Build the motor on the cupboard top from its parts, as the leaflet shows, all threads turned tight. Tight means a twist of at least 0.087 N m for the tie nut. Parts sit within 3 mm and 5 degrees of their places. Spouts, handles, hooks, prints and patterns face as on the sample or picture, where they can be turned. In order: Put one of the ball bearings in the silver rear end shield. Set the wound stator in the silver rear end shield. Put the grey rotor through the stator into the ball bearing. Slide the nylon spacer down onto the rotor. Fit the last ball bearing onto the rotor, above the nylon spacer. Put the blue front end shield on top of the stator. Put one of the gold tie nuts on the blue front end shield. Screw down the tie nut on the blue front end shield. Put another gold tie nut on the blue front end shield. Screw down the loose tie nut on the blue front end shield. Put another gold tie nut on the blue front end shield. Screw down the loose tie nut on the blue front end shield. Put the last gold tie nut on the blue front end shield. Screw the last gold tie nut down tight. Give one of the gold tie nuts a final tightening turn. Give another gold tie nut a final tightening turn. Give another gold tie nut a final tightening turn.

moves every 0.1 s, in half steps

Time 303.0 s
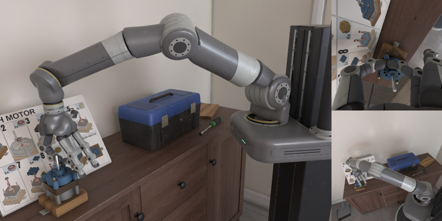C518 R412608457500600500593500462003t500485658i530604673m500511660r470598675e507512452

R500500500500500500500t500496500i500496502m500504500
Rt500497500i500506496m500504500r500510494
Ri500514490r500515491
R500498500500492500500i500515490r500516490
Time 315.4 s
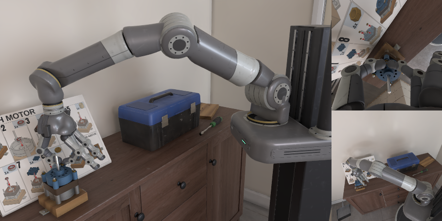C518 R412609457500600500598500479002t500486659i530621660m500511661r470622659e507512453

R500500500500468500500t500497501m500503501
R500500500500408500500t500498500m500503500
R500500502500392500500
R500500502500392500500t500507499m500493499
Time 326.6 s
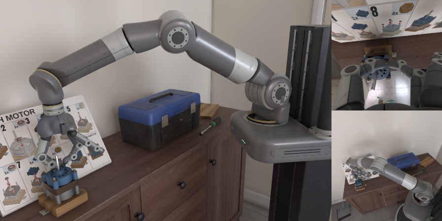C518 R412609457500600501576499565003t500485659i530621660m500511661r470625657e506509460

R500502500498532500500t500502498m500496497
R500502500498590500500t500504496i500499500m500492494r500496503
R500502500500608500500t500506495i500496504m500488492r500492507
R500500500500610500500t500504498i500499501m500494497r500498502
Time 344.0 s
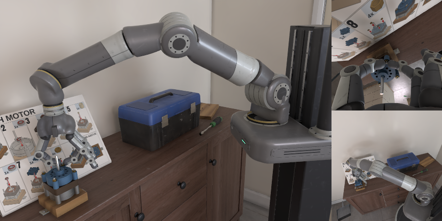C518 R412610457500600500596500527007t500483659i530598675m500513661r470598675e507511455

Ri500509495r500509495
Rt500499499i500516490r500517489
Ri500518489m500500499r500518488
Ri500515490r500516488
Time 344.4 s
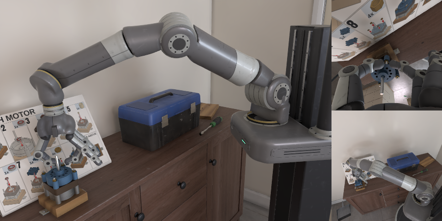C518 R412610457500600500596500527011t500482658i530616665m500516660r470615665e507511455

Ri500511492r500511491
Ri500506494
hold
Ri500505496r500502498
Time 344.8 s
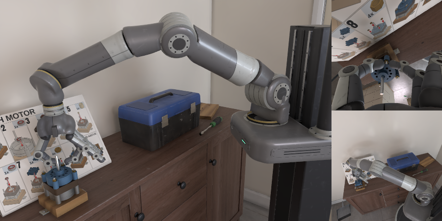C518 R412610457500600500596500527011t500482658i530620662m500516660r470623658e507511455

R500500502500478500500i500505496
R500500502500440500500
R500500502500436500500
R500498500500466500500
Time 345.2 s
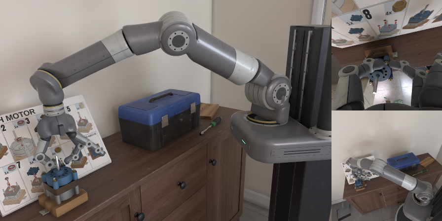C518 R412610458500600500581500559011t500482658i530624657m500516660r470625657e506510457

hold
hold
Rt500505500m500495500
hold
Rt500505500m500495500
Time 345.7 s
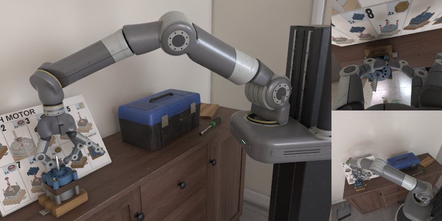C518 R412609457500600500580500559005t500485658i530625657m500513660r470625657e506510458

Rt500504500m500495500
Rt500500499m500499499
R502502500t500506496i500498502m500488493r500496503
Rt500513491i500495505m500478485r500493506
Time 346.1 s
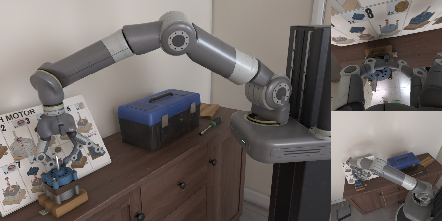C518 R412609457500600500580500559003t500485658i530624658m500511660r470622659e506510458

Rt500518487i500492507m500472478r500492506
R500500500500518498500i500492507m500472479r500492506
R500500500500548498500t500519487i500492506m500471478r500492506
R502500500500568500500i500492506r500492505
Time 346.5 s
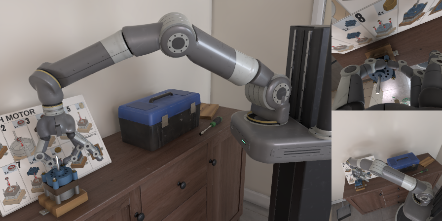C518 R412609457501600500592499538002t500486658i530614666m500511660r470613666e506511456

R502500500500574502500i500493505r500492505
R500502500500576500500i500494504r500492505
R500502500500576500500i500497502m500470478r500492504
R500502498500558500500i500498501r500492504
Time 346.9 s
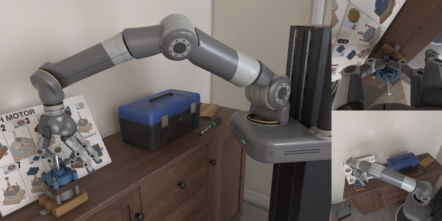C518 R412609457500600500599500483003t500485659i530608670m500512661r470602672e507513452

R498502498500528500500i500498501r500493504
R498502500
Ri500496502r500496503
hold
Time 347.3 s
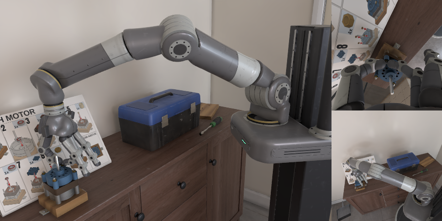C518 R412609457500600500597500476003t500485659i530604672m500512661r470597676e507513451

Rt500511493i500499501m500483490r500499500
Rt500499500i500503499m500499500r500502499
Rt500498500m500501500
Rt500497500m500503500
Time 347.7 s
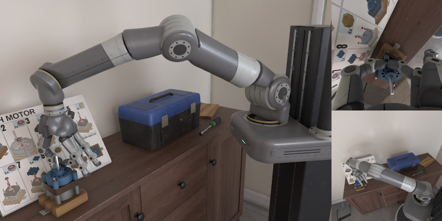C518 R412610457500600500597500476005t500484659i530606672m500512661r470598675e507513451

Rt500496500i500501499m500504500
Rt500496500i500502499m500504500
Rt500498500i500505496r500511494
Rt500500499i500514489r500516490
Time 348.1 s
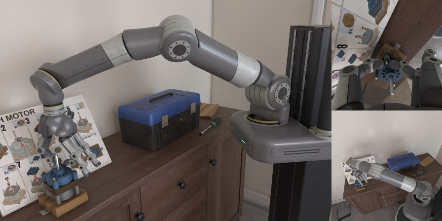C518 R412610457500600500597500476012t500481659i530606672m500516661r470604672e507513451

Ri500513491m500500499r500516490
Rr500515489
Ri500508494r500511491
Rt500501500r500508494
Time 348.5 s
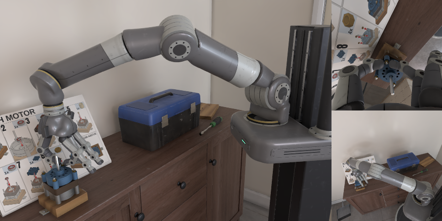C518 R412610457500600500597500476011t500481658i530617664m500516660r470621660e507513451

Ri500505496
R500490500t500500499i500505496m500501500
R500474498t500499500i500505495
R503456494500492500500i500505496
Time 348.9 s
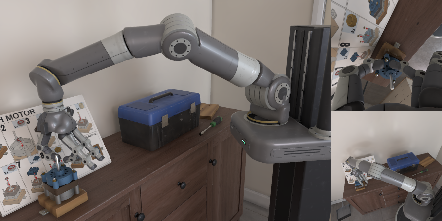C518 R412606457500600500597500477012t500481658i530621661m500516660r470624657e507512451

R503442486500478500500i500505496
R502438478500470500500
R501444476500466500500i500503497
R501456474500464498500i500501499
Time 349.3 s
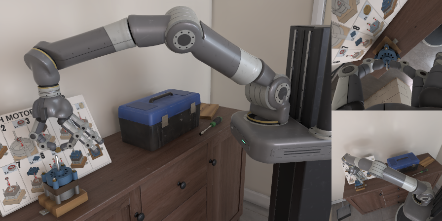C518 R413593452500600500600500501012t500481658i530625657m500517660r470624657e510508452

R503466470500464498500
R504478464500466500500
R505490456500466500500
R504508458500464500500
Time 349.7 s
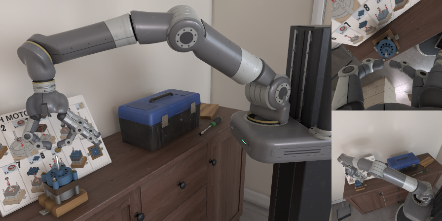C518 R414589444500600500596500528012t500481658i530625656m500517660r470624657e511507451

R502526464500464500500
R501536470500466500500
R502542476500466500500
R502550478500466500500
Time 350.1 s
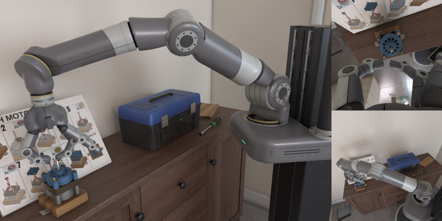C518 R414598437500600501585499553012t500481658i530625657m500517660r470624657e510509449

R502556480500468500500
R501554486500476500500
R501546492500488500500
R500530498500496500500e495506506
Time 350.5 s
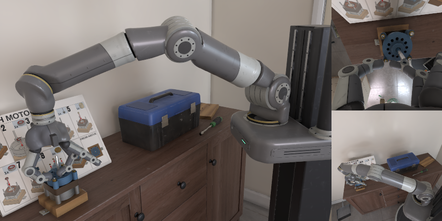C518 R414609434501600501575499566012t500481658i530625657m500517660r470624657e508514448

R500512500e499498508
R500500502498500502500e502496502
Re502496500
R500498500500500500500
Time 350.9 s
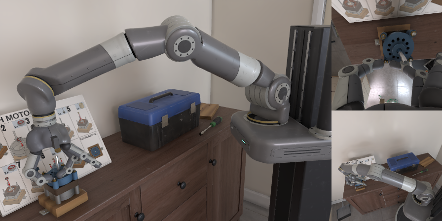C518 R414609434500600500575500566012t500481658i530625657m500517660r470624657e508513449

R500498500500480500500
R498500500500444500500
R498500500500440500500
R500500500500468500500
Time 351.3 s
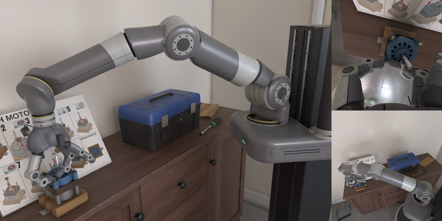C518 R414610434500600500549500587012t500481658i530625657m500517660r470624657e507513451

hold
hold
Rt500505500m500495500
hold
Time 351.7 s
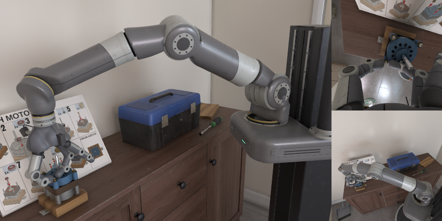C518 R414609434500600500548500588008t500483658i530625657m500514660r470624657e507513451

Rt500505500m500495500
Rt500504500m500495500
Rt500499500m500495500
Rt500502498i500499501m500495497
Rt500509493i500495505m500484489r500496503
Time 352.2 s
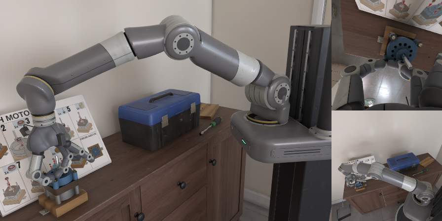C518 R414609434500600500549500587003t500485658i530625657m500511661r470624657e507513451

Rt500516489i500493506m500476481r500493506
R500500500500516500500t500518487i500492507m500472478r500492506
R500500500500546500500t500519487i500491507m500471478r500492506
R500500500500568500500i500493505r500492506
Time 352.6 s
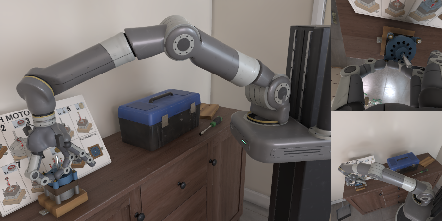C518 R414609434500600500562500578002t500485658i530615665m500511661r470616664e508513450

R500500500500572500500i500494504r500492505
R500500500500572500500t500519487i500495503r500492505
R500500500500572500500i500494503r500492505
R500500500500556500500i500494503r500492505
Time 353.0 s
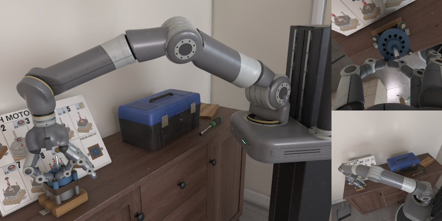C518 R414609434500600500594500533002t500485658i530607671m500511661r470606670e509514446

R500500500500526498500i500493504m500470477r500492505
Ri500493504r500493503
R500500500500502500500
hold
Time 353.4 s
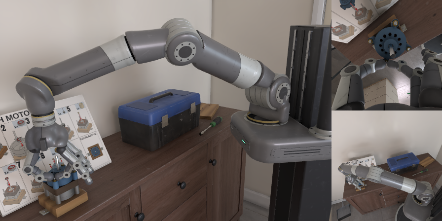C518 R414609434501600500598500522002t500486658i530599675m500511661r470597675e509515445

Rr500498501
Rt500510494m500483490r500499501
Rt500499500i500501500m500499500r500501500
Rt500498500m500501500
Rt500497500m500503500
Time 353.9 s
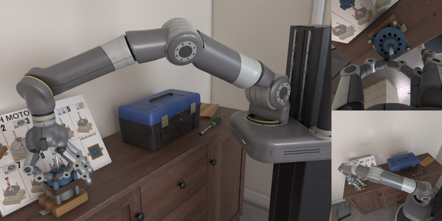C518 R414609434500600500598500522003t500485658i530599675m500511661r470597676e509515445

Rt500496500m500505500
Ri500508495m500505500r500509495
Rt500499500i500512493r500517490
Ri500513492m500501499r500519488
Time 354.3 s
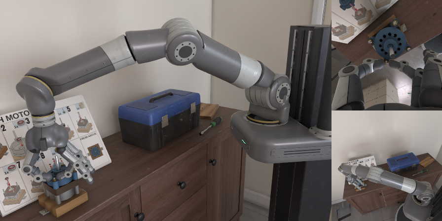C518 R414609434500600500598500521011t500481658i530606671m500516661r470605671e509515445

Ri500512492r500516489
Rr500512491
Ri500505496
Ri500505496r500504496
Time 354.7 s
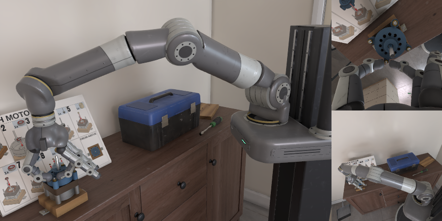C518 R414609434500600500598500521011t500482658i530616665m500516660r470623659e509515445

Ri500505496
R500500502500494500500i500505496
R500500502500486500500i500505495
R500500502500486500500i500505496
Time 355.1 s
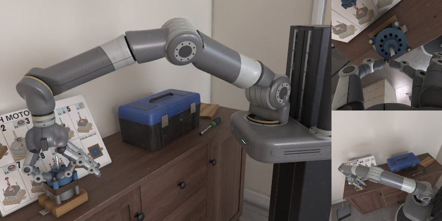C518 R414609434500600500596500527011t500482658i530621661m500516660r470624657e508515446

R500500500500492500500i500505496
hold
Ri500503497
Rt500505500i500501499m500495500
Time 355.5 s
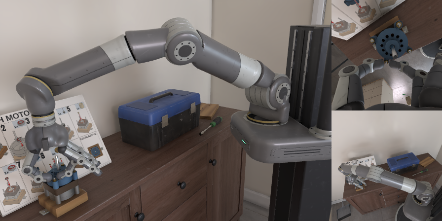C518 R414609434500600500595500530011t500482658i530625657m500516660r470624657e508515446

hold
Rt500505500m500495500
Rt500504500m500495500
Rt500500499m500499500
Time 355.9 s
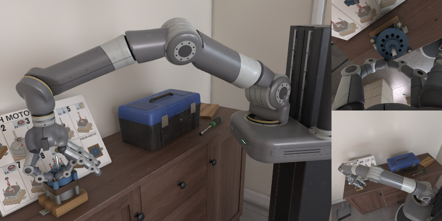C518 R414609434500600500595500530002t500486659i530625657m500511661r470624657e508515446

Rt500506495i500496503m500489493r500497503
Rt500513490i500493506m500479485r500495505
Rt500518487i500493506m500472479r500492506
R500500500500512500500i500492506r500492506
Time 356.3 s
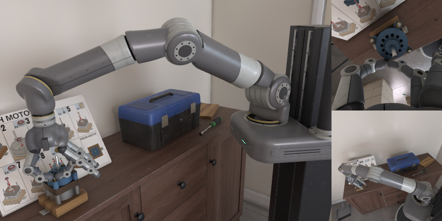C518 R414609434500600500596500529002t500486658i530618662m500511660r470618663e508515446

R500500500500536500500t500519487i500492506m500471478r500492506
R500500500500550500500i500492506r500492505
R500500500500554500500i500492505m500470478r500492505
R500500500500542500500i500492505r500492505
